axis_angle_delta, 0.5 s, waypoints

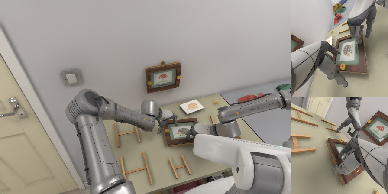R 503 -183 40, 16 13 -98, 77 61 21, 20, tips 14 26 134, 17 76 135, 7 47 80, -11 43 72. L 609 -76 67, 1 -2 -100, -35 94 -2, 102, tips 9 9 133, 25 -108 136, 7 -111 135, -11 -43 71. Base. Camera -47 205 898, 74 -18 -65, -27 -96 -4

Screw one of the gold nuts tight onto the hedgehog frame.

right position: 0.0 0.0 -1.2; rotation: -0.66 0.72 -0.23 2.0; gripper: 2.0; thumb: 0.0 0.0 -0.1; index: 0.0 0.0 0.1; middle: -0.1 0.0 -0.1; ring: 0.0 0.0 0.0
left position: 0.2 0.1 -0.2; rotation: 0.00 0.00 1.00 34.4; gripper: 6.4; thumb: 0.4 -2.0 0.0; index: 0.0 1.7 -0.1; middle: 0.0 2.2 0.0; ring: 0.0 0.0 0.0
base: 0.0 0.0 0.0
